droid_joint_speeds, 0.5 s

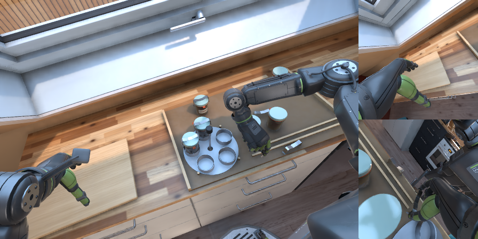R joints 99 40 -104 102 124 -103 -127, 355 -196 70, 0 0 -100, -99 -14 0, 47, tips 16 6 125, 16 90 126, 7 44 67, -9 40 59, -21 40 54. L joints 106 66 -66 104 83 -97 35, 464 337 306, 0 0 -100, -100 0 0, 96, tips 15 12 123, 21 -106 124, 4 -106 125, -13 -107 122, -28 -104 102. Torso joints 433. Base. Camera 149 156 720, 60 -23 -77, -53 -84 -16

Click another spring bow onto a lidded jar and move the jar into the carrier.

[0.30, 0.27, 0.07, -0.13, 0.45, 0.11, 0.75, 0.67, 0.000, 0.000, 0.000, 0.000, 0.000, 0.000, 0.000, 0.001, -0.006, -0.002, 0.003, -0.004, -0.001, 0.001, -0.003, 0.00, 0.00, 0.00, -0.01, 0.00, 0.00, 0.00, 0.00, 0.000, 0.000, 0.000, 0.000, 0.000, 0.000, 0.000, 0.000, 0.000, 0.000, 0.000, 0.000, 0.000, 0.000, 0.000, -0.001, 0.000, 0.000, 0.000]
